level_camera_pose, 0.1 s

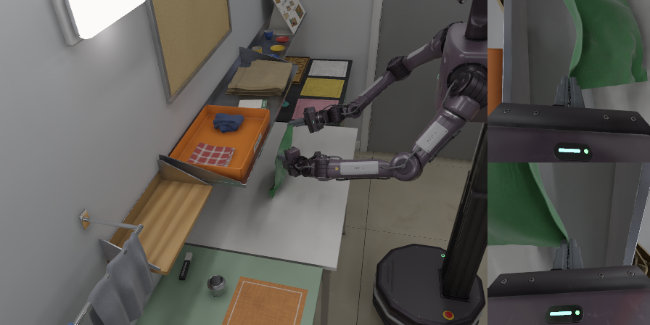R 136 1072 1724, -94 28 21, -28 -96 7, 2. L 67 1073 1471, -50 29 82, 15 96 -25, 2. Base. Camera 1324, -5 59 80, 100 8 0
R534768681406528521472404507002 L517768618450529582515596475002 B500500500

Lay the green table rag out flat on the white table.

R538771680407530521471404506000 L520771617450530581515595474000
